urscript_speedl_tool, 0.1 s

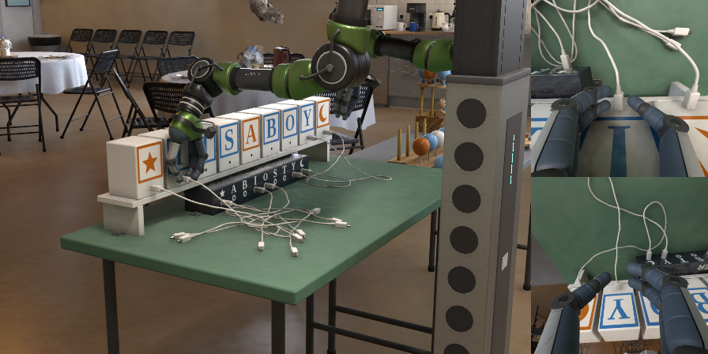R 230 336 2168, -22 97 13, -53 -1 -85, 22, tips 0 -20 146, 12 19 146, -12 19 147. L -191 412 1718, -4 100 4, -64 1 -77, 22, tips 0 20 145, 12 -19 147, -12 -19 146. Base. Camera 1328, 0 24 97, 100 1 0

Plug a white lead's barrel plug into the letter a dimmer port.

speedl(in_tool([0.000, 0.000, 0.000, 0.00, 0.00, 0.00]), a=5) # right
rq_move(212) # right
set_thumb([0.000, 0.000, 0.000]) # right
set_index([0.000, 0.000, 0.000]) # right
set_middle([0.000, 0.000, 0.000]) # right
speedl(in_tool([0.013, 0.005, -0.025, 0.00, 0.00, 0.00]), a=5) # left
rq_move(212) # left
set_thumb([0.000, 0.000, 0.000]) # left
set_index([0.000, 0.000, 0.000]) # left
set_middle([0.000, 0.000, 0.000]) # left
set_base([0.000, 0.000, 0.00])
